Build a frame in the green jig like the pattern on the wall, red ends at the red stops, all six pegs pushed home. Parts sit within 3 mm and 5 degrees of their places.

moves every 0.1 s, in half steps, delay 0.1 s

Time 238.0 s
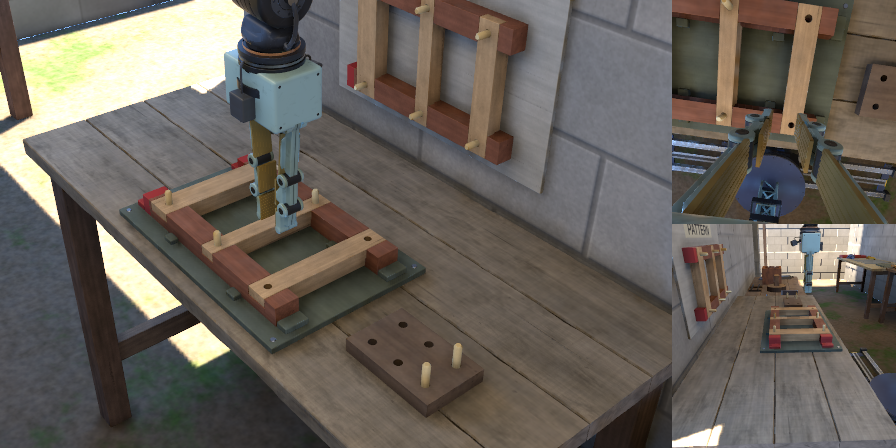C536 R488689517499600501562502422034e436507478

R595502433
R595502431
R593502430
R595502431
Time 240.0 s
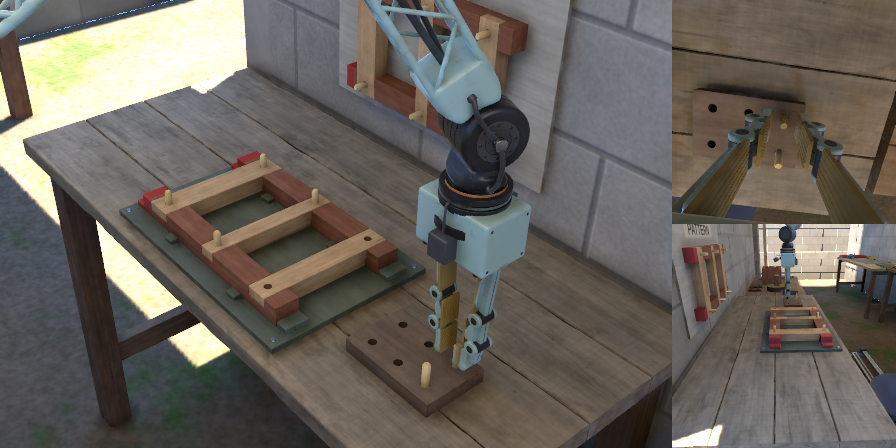C536 R546714475500600500562500422034e477536455

hold
hold
hold
hold
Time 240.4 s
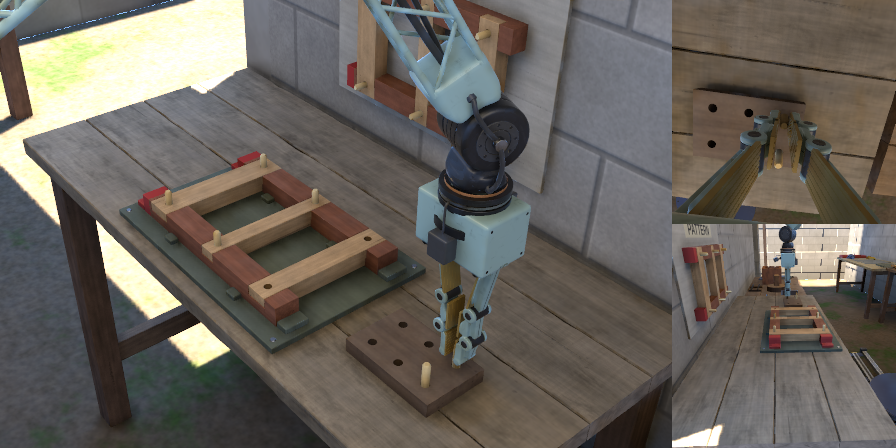C536 R546714475500600500562500422011e477536455

hold
R500498500
R500490500
R500480500
R500466500
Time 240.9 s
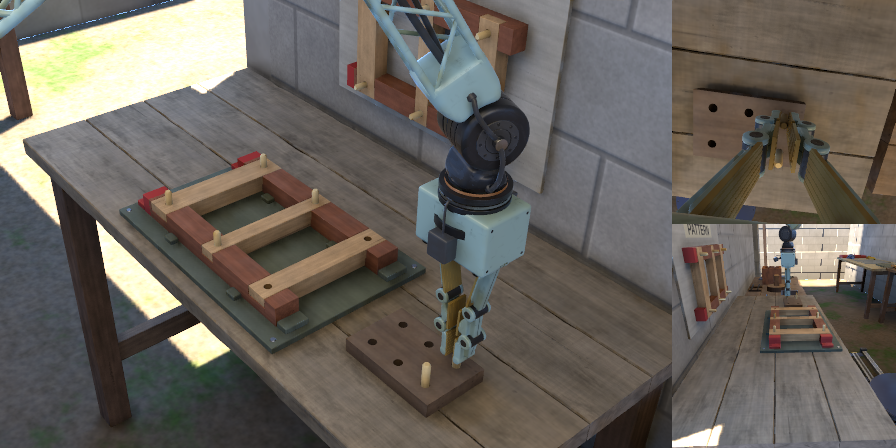C536 R547713475500600500562500422010e476535455

R499456504
R493448521
R484448541
R470460571
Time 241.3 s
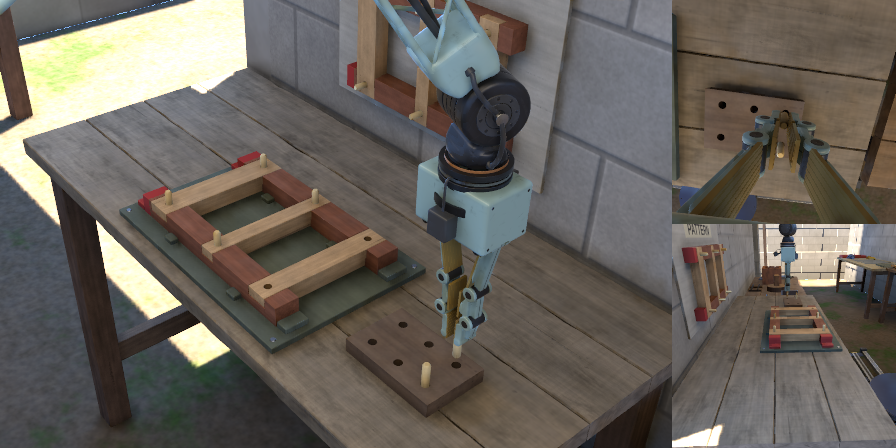C536 R546704476500600501562500422010e472530455

R460474593
R458490605
R458496605
R458498605
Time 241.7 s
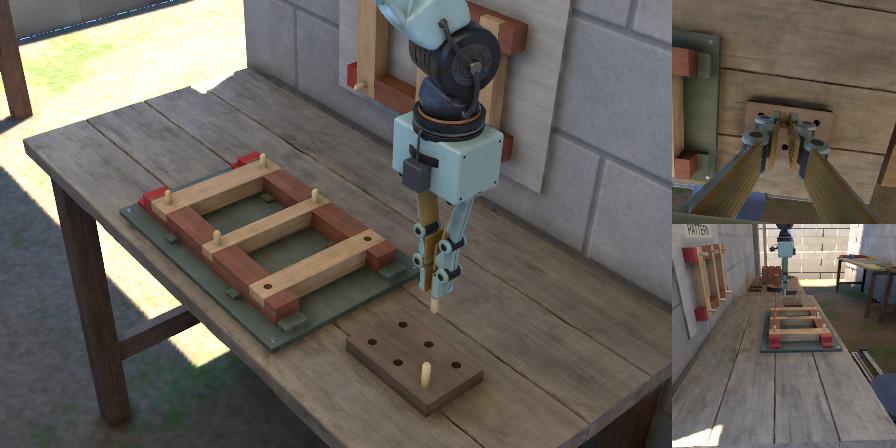C536 R539698494500600499562499422010e465526466

R456500604
R456500604
R456502604
R458502603
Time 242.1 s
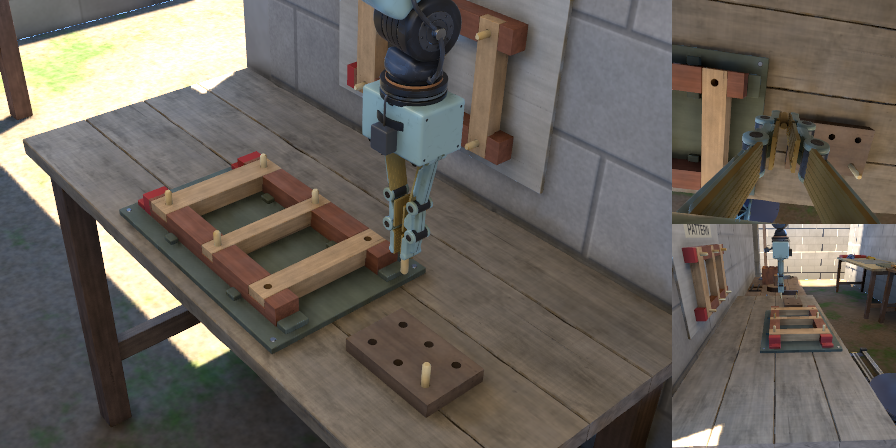C536 R529698516500600499562499422010e459526479

R459504597
R465508584
R471512569
R481516545
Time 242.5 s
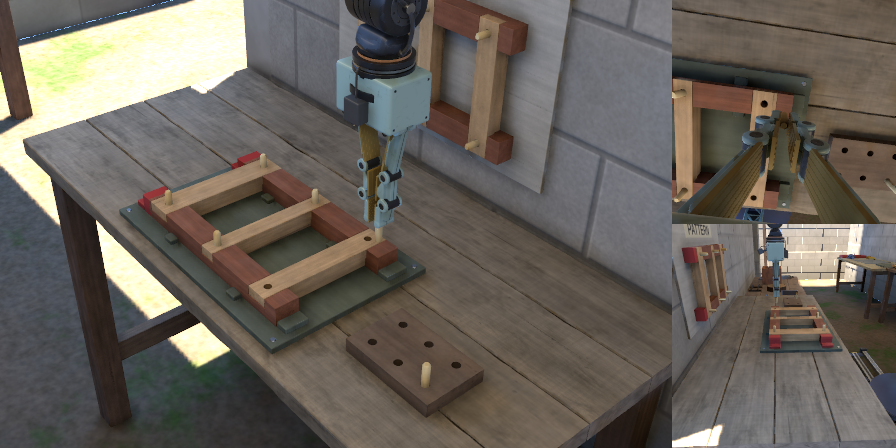C536 R521699537500600499562499422010e454529492

R490514524
R498510508
R500504502
hold
